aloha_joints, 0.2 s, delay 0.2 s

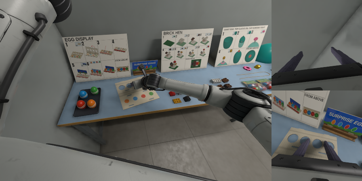R joints 72 12 -94 80 -142 45 52, 611 93 19, 59 42 -69, 59 -81 1, 66. L joints 116 -11 59 38 -127 -22 73, 684 458 812, 61 66 44, -43 75 -51, 128. Torso joints 329. Base. Head 10 50. Camera 145 14 493, 63 11 -77, 18 -98 0
[2.032, -0.199, 1.035, 0.658, -2.218, -0.377, 1.282, 1.00, 1.253, 0.209, -1.634, 1.401, -2.482, 0.791, 0.904, 0.51, 0.329, 0.000, 0.000, 0.000, 0.180, 0.875]

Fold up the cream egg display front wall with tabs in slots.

[2.032, -0.197, 1.032, 0.652, -2.219, -0.381, 1.287, 1.00, 1.260, 0.231, -1.640, 1.405, -2.439, 0.755, 0.852, 0.49, 0.329, 0.000, 0.000, 0.000, 0.180, 0.873]
